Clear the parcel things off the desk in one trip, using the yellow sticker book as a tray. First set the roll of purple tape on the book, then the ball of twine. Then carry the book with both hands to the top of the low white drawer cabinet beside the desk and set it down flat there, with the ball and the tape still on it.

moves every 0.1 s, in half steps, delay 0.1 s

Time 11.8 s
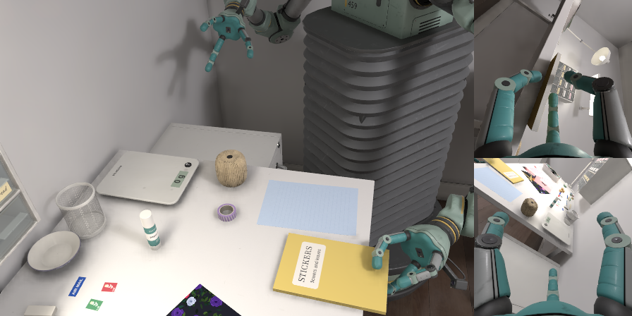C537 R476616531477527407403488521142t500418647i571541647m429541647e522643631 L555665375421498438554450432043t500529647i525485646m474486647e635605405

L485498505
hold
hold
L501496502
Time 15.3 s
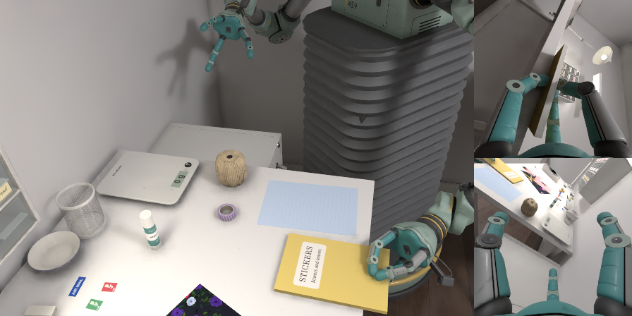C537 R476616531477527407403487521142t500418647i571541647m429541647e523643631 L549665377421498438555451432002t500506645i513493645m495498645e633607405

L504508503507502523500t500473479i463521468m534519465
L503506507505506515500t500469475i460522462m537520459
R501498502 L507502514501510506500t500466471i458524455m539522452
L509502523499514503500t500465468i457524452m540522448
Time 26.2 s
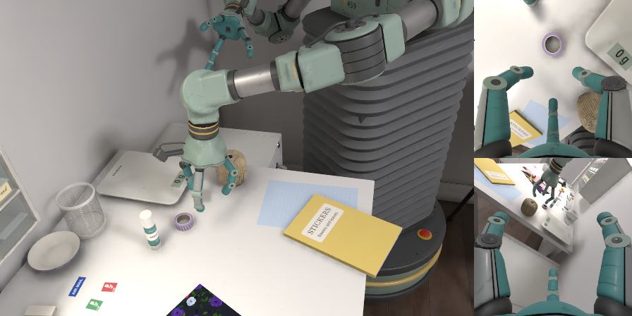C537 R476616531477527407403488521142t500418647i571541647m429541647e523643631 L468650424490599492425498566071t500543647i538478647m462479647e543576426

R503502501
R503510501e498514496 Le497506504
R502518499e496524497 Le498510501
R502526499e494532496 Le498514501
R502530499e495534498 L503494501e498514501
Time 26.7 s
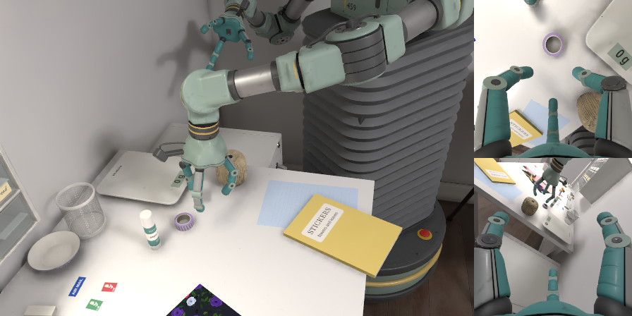C537 R476618531477527407403488521142t500418647i571541647m429541647e523645631 L468650424490599492425497566071t500543647i538478647m462479647e544576425

R503536501e496540497 Le499516503
R504540500e496544497 Le499520503
R504542500e495546498 Le499520503
R502540499e495546498 Le497520504
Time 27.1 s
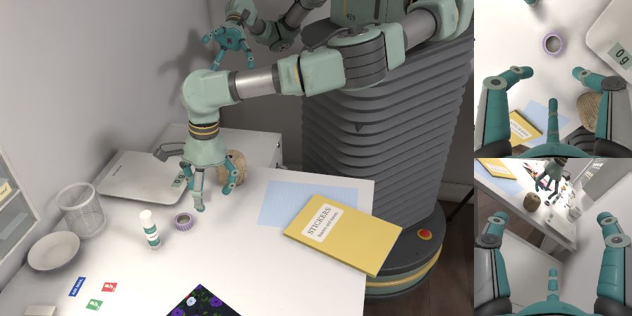C537 R476626531477527407403488521142t500418647i571541647m429541647e523652631 L468650424490599492425497566071t500543647i538478647m462479647e544579425

R502540499e495544498 Le498520505
R502536499e496540497 Le498520505
R503534501e497536499 L503498501e498518505
R503526501e496530497 Le496516506
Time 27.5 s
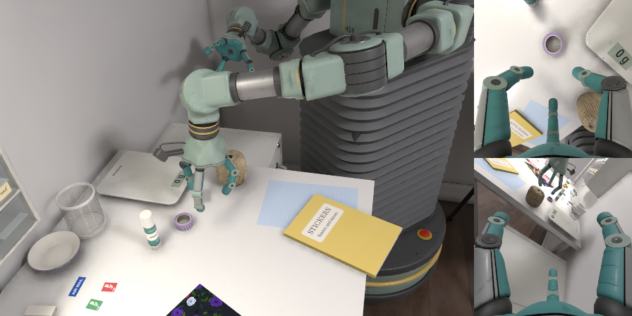C537 R476634531477527407403488521142t500418647i571541647m429541647e523661631 L468650424490599492425497566071t500543647i538478647m462479647e545582425

R503520501e496524497
R502512499e496514497 L503498501
hold
hold
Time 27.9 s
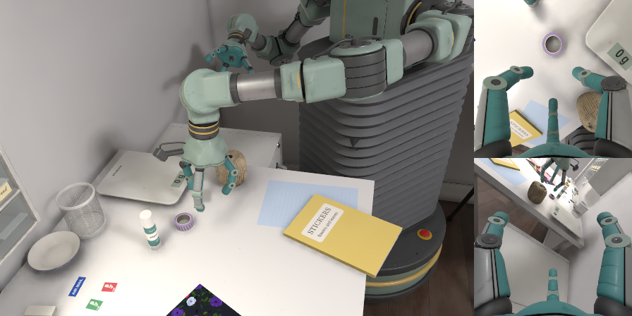C537 R476638531477527407403488521142t500418647i571541647m429541647e523666631 L468650424490599492425497566071t500543647i538478647m462479647e545584425

hold
L488486494505486502500
L472472489509472505500
L456468483510464506500
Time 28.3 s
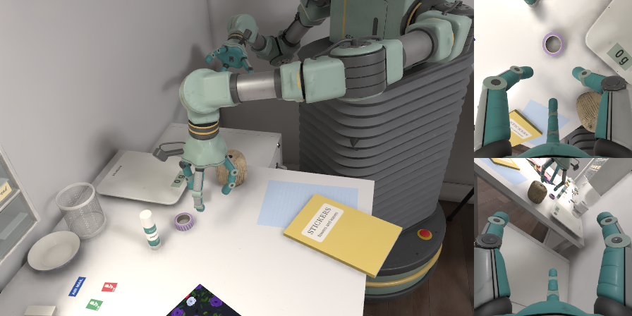C537 R476639531477527407403488521142t500418647i571541647m429541647e523666631 L468649424490599493423497564071t500543647i538478647m462479647e544584426

L451480481507464505500
L460510486507468505500
L472534491504474505500
L488534494
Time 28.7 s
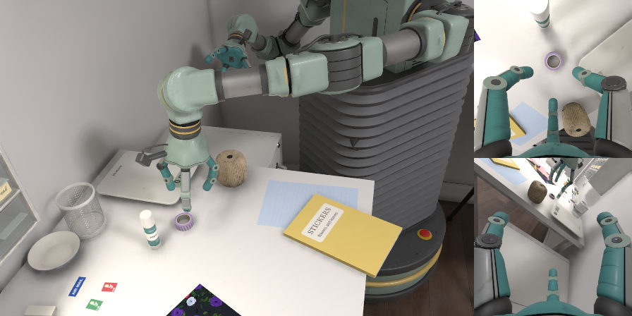C537 R476639531477527407403488521142t500418647i571541647m429541647e523666631 L459646421488599496411491544071t500543647i538478647m462479647e536586436

L496514497501494502500
L504500498
hold
hold
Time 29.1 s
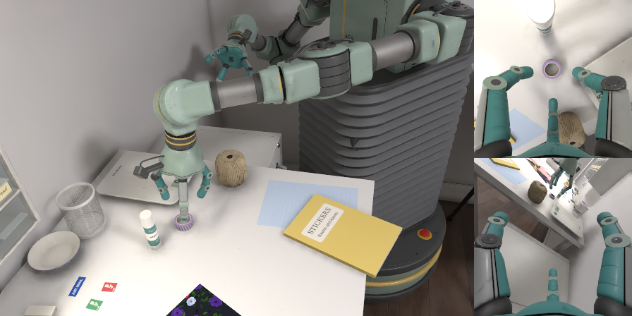C537 R476639531477527407403488521142t500418647i571541647m429541647e523666631 L456650420487599497408489538071t500543647i538478647m462479647e533590439

hold
hold
L507498501
hold
hold
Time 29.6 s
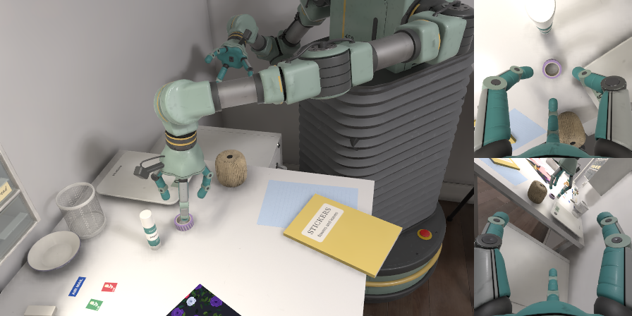C537 R476639531477527407403488521142t500418647i571541647m429541647e523666631 L456651420487599496408489538071t500543647i538478647m462479647e533590439

hold
L501516502
L498536501
L496548500
L497546499
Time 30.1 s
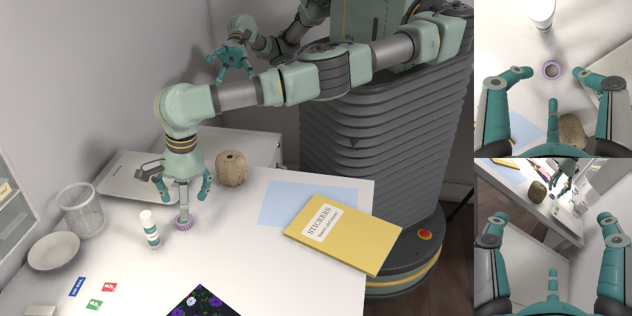C537 R476639531477527407403488521142t500418647i571541647m429541647e523666631 L456652420487599497408489538071t500543647i538478647m462479647e532592440

L498538501
L503530501e469540566
L505518502e476530556
hold
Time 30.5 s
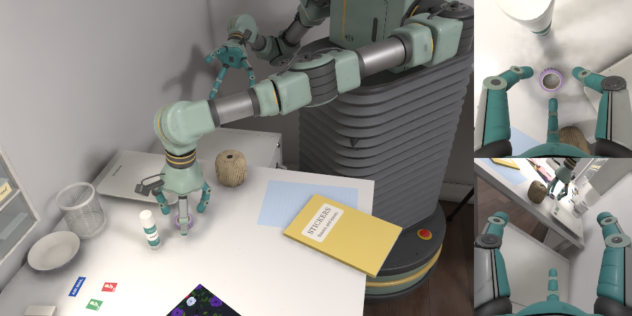C537 R476639531477527407403488521142t500418647i571541647m429541647e523666631 L454661420487599497408489538071t500543647i538478647m462479647e527600449

hold
hold
Lt500496500i496502500m503502501
Lt500488500i490506500m510506501
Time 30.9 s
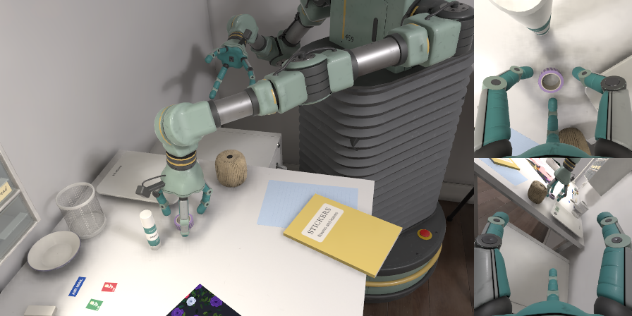C537 R476639531477527407403488521142t500418647i571541647m429541647e523666631 L455662420487599497408489538070t500543647i538478647m464479646e526601453

Lt500488500i490506500
Lt500488500i489506500m510507500
Lt500488500i489506500m511507500
Lt500488500i489506500m510506500
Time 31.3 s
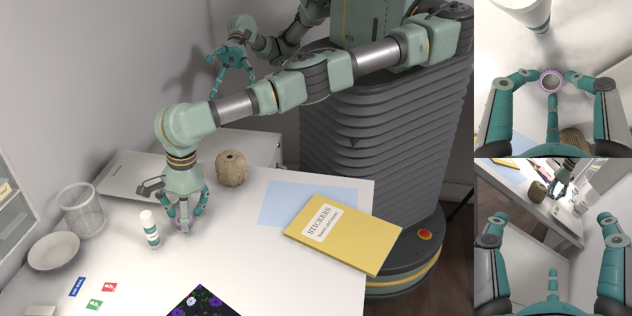C537 R476639531477527407403488521142t500418647i571541647m429541647e523666631 L455663420487599497408489538047t500531647i528484647m473484647e526601453

Lt500489500i489506500m510506500
Lt500497498i495503497m504502498
Lt500494496i490507494m509505495
Lt500490494i485509491m513508492
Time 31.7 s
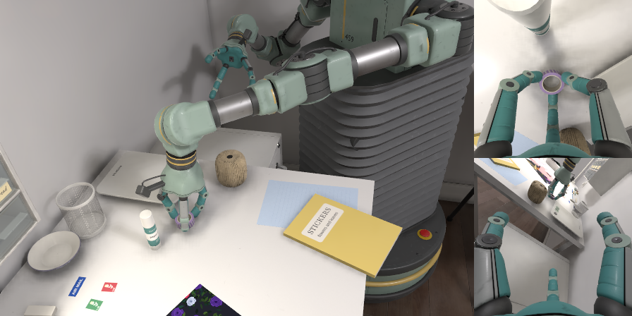C537 R476639531477527407403488521142t500418647i571541647m429541647e523666631 L455663420487599497408489538036t500525648i523486648m478487647e526601453

Li486509493
Lt500492497i489507495m510505496
Lt500493497i491505496m508503497
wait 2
L508482498e520480453
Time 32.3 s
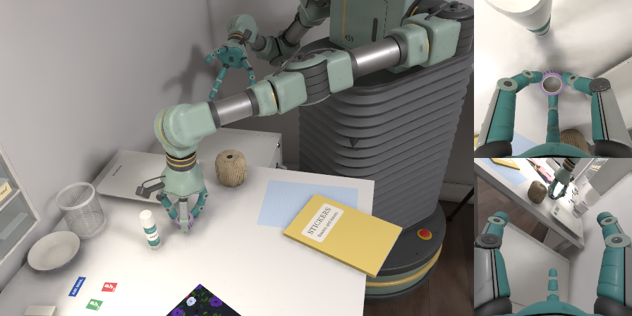C537 R476639531477527407403488521142t500418647i571541647m429541647e523666631 L454663420487599497408489538035t500525646i523487646m478488646e526601453

L515468499
L523456498i490507496m509505497
L535458499500496500500
L547456500500492500500
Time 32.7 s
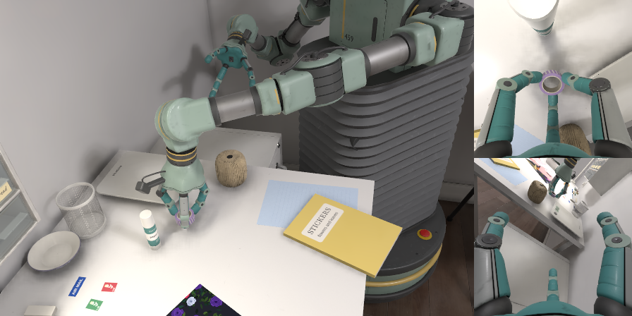C537 R476639531477527407403488521142t500418647i571541647m429541647e523666631 L456659419487599496408489538035t500524646i523486646m478487646e532595441

L557458499500488500500
L577458499503484501500t500494498i490506496m508504497
L598462497502480499500
L615468494502478499500
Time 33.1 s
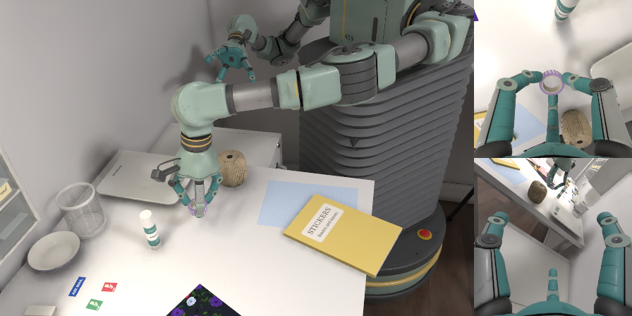C537 R476639531477527407403488521142t500418647i571541647m429541647e523666631 L466651419487599495405489531035t500524646i523487646m478488646e544587425

L621476493502478499500t500492497i488507495m510505496
L624486494502478499500t500491496i487507494m511506495
L624492494502478499500t500490496i486508494m512506494
L624498494501480497500
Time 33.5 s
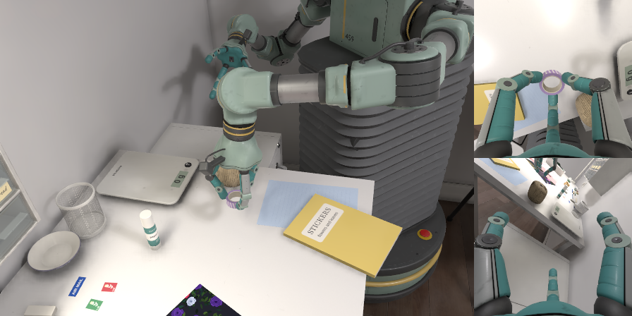C537 R476639531477527407403488521142t500418647i571541647m429541647e523666631 L488646417487599493402488516035t500524646i523487646m478488646e565581410

L623502492501478497500
L618510492499476498500m512506495
L613516495500476500500t500492497i488507495m510505496
L594526497502476499500t500494498i490506496m508504497
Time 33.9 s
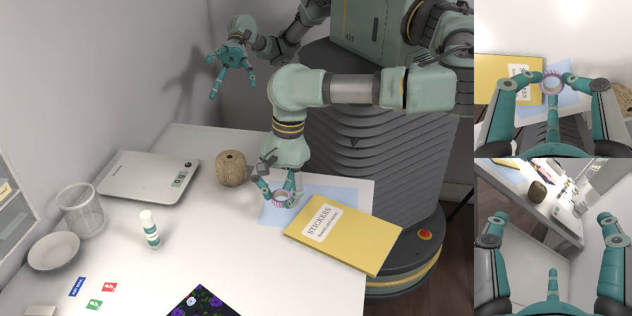C537 R476639531477527407403488521142t500418647i571541647m429541647e523666631 L511647415489599492401489502034t500524646i523487646m479488646e585581401

L572530497502478499500
L543526497501484497500
hold
hold
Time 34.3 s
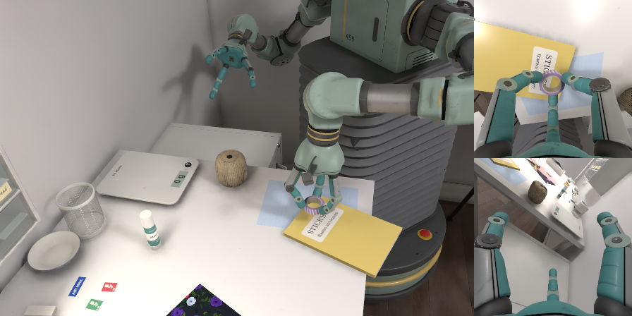C537 R477639531477527407403487521142t500418647i571541647m429541647e523666631 L525652414490599491401489487035t500525646i523487646m478488646e598585398

hold
hold
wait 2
L499496503
hold
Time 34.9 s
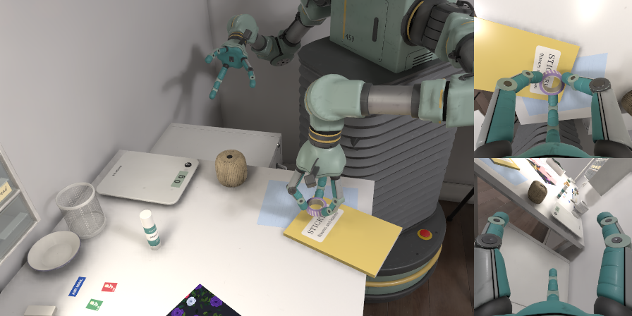C537 R476639531477527407403488521142t500418647i571541647m429541647e523666631 L526653414491599491401490487035t500525646i523487646m478488646e598585398

hold
L500498500
hold
hold
L500514504
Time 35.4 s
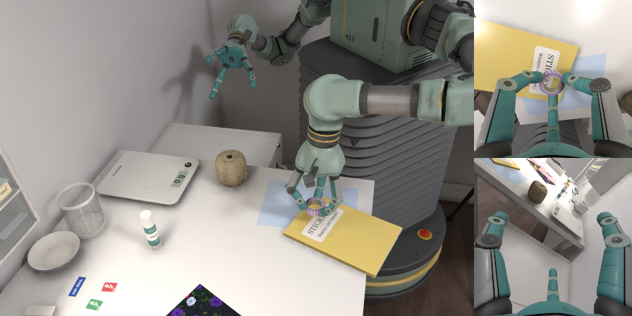C537 R476639531477527407403488521142t500418647i571541647m429541647e523666631 L525653414491599491401490487035t500525646i523487646m478488646e597585398

L498532505
L500538504
L501532502t500495498i493504497m506502498
L503518501t500498499i498501499m502501499
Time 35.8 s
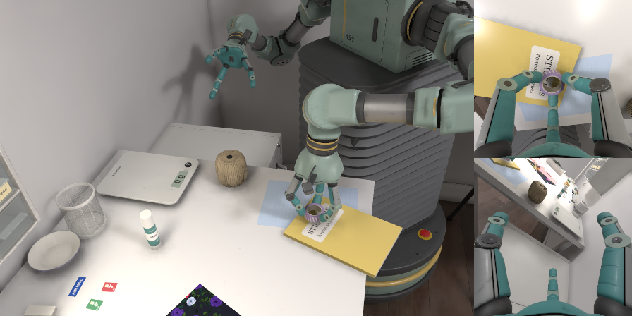C537 R476639531477527407403488521142t500418647i571541647m429541647e523666631 L525659415491599491401490487035t500525646i523487646m478488646e596588398

Lt500501500i501500500m499500500
Lt500502500i502499500m498499500
Lt500503500i502499500m497499500
Lt500504500i503498500m496498500
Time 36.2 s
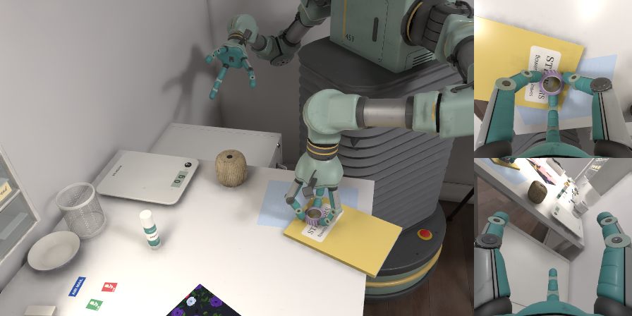C537 R476639531477527407403488521142t500418647i571541647m429541647e523666631 L525660415491599491401490487039t500526646i525485646m477487646e596589398

Lt500511500i508495500m491495500
Li507496500
hold
Lt500503500m496497501
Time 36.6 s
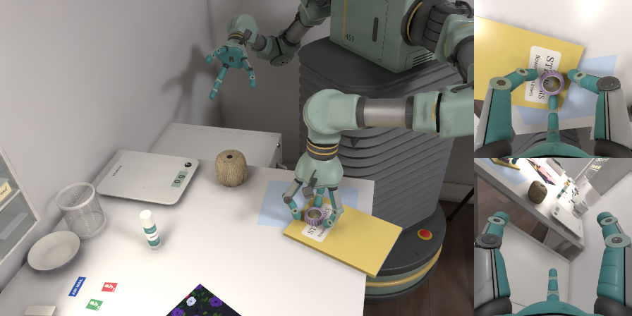C537 R476639531477527407403488521142t500418647i571541647m429541647e523666631 L525660415491599491401489487056t500537646i532482646m469483646e596589398

hold
Lm497498501
Lm497498501
hold
Lm497498501
hold
L502482504
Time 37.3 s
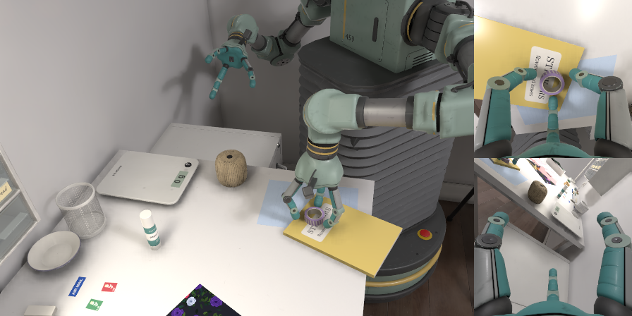C537 R476639531477527407403488521142t500418647i571541647m429541647e523666631 L525660415491599491401490487060t500538646i533481646m467481646e596589398

L505450506m497497501
L500418513499498503500m499499500
L492402524502492504500m501501499
L478404537503484507500
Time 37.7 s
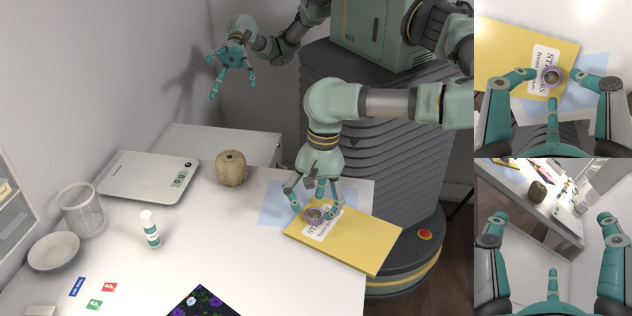C537 R476639531477527407403488521142t500418647i571541647m429541647e523666631 L525653416490599491402489486062t500538646i533481646m465479647e597585398

L467414547507472510500
L458426556508466512500t500509500i508495500m493496500
L451436564509462514500t500517500i515491500m486491500e449470518
L442446570509462514500t500521500i519489500m482489500
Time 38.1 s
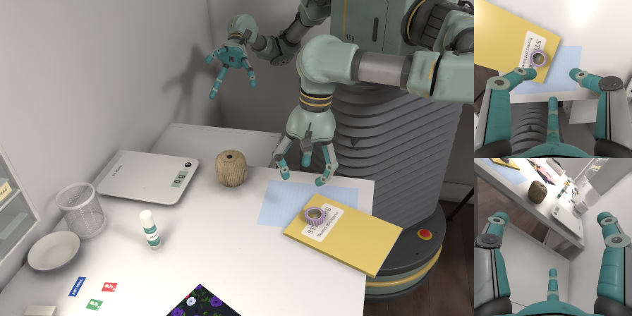C537 R476639531477527407403488521142t500418647i571541647m429541647e523666631 L519636424486599492406484471063t500540646i534480646m465480646e592578400

L440454573510462515500t500515500m486492500
L439466576510462515500
L439478576510462515500
L439488571510462515500
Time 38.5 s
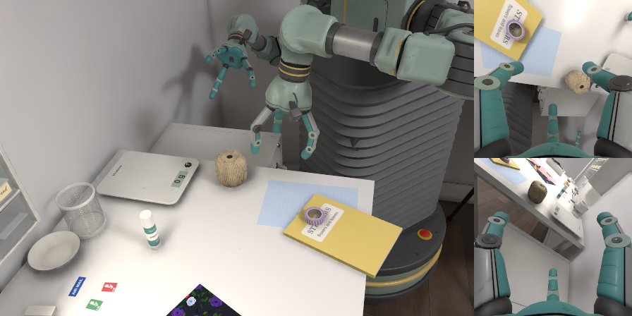C537 R476639531477527407403488521142t500418647i571541647m429541647e523666631 L508627438478597493418478447104t500560647i552470647m448470647e580574404

L441500566510462515500
L446512559510462515500
L451524550510462515500
L461538539509464514500
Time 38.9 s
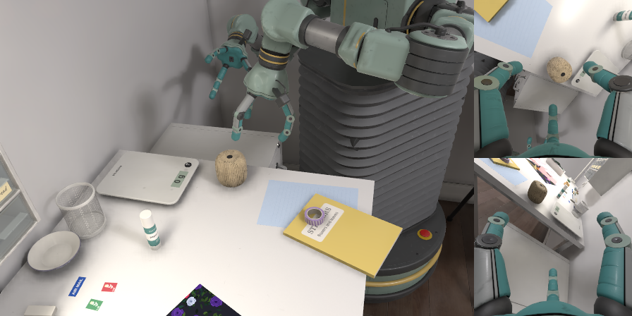C537 R476639531477527407403488521142t500418647i571541647m429541647e523666631 L496627451471595493436475427106t500561647i553469647m447469647e567576410

L470550525508472512500
L482546513504482509500
hold
L501506502
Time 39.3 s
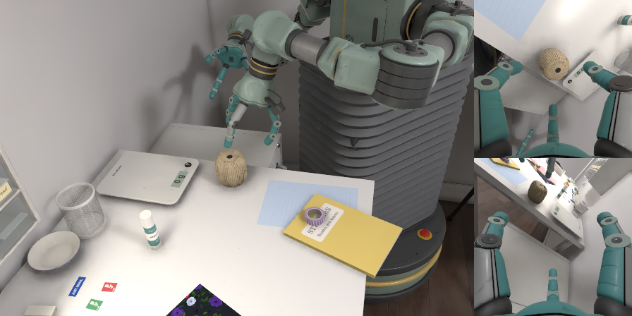C537 R476639531477527407403488521142t500418647i571541647m429541647e523666631 L489636456465593491453475415106t500561647i553469647m447469647e560583413

L503498501500500500500
hold
L500500500
L493516499
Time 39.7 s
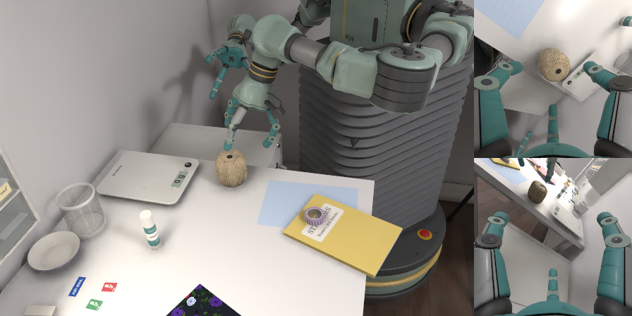C537 R476639531477527407403488521142t500418647i571541647m429541647e523666631 L489637456465593491455474415106t500561647i553469647m447469647e560584413

L481536498
L473554495
L471562494
L475560494
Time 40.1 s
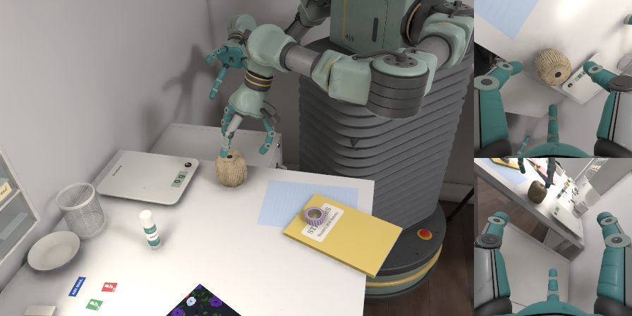C537 R476639531477527407403488521142t500418647i571541647m429541647e523666631 L486641456465593491455474415106t500561647i553469647m447469647e558588414

L480552496
L485542496
L489532496
L495520498
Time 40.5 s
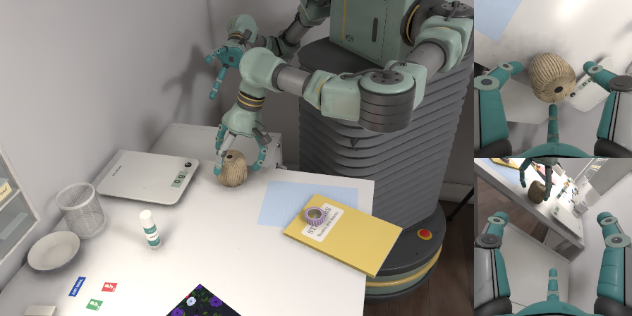C537 R476639531477527407403488521142t500418647i571541647m429541647e523666631 L481654455465593491455474415106t500561647i553469647m447469647e555595415

hold
hold
hold
Lt500494500i496502500m503502500
Lt500486500i490506500m510506500
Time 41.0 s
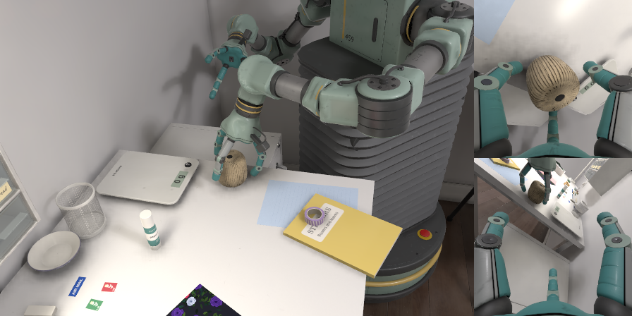C537 R476639531477527407403488521142t500418647i571541647m429541647e523666631 L480657455465593491454474415106t500561647i553469647m447469647e555597415

Li489506500m510506500
Lt500492500i490506500m510506500
Li490506500m510506500
Lt500498500i490506500m510506500
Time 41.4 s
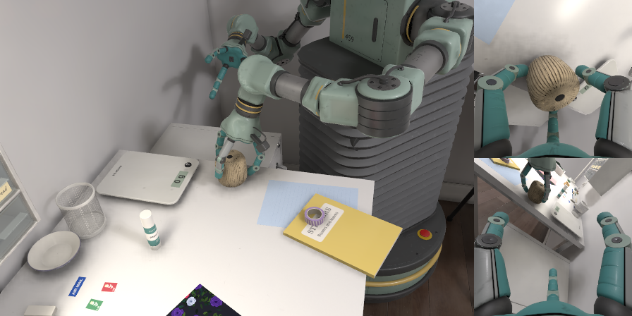C537 R476639531477527407403488521142t500418647i571541647m429541647e523666631 L480657455465593491455474415084t500548647i544474647m456474647e555597415

Lt500492500i490506500m510506500
Li501500500m505502500
Lt500498499i497502499m503501499
Lt500495499i491506498m509505498
